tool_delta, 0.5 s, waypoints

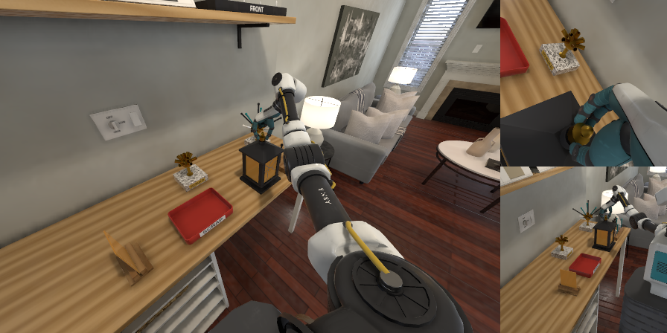R 56 365 669, 0 100 0, -97 0 24, 22, tips 14 28 124, 24 65 125, 5 65 124, -10 42 56, -22 42 51. Base. Head -37 38. Camera 625, 0 62 78, 100 0 0

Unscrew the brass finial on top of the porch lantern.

R501501499501500559508t500496500i500504500m499504500r500500500l500500500 B500500500
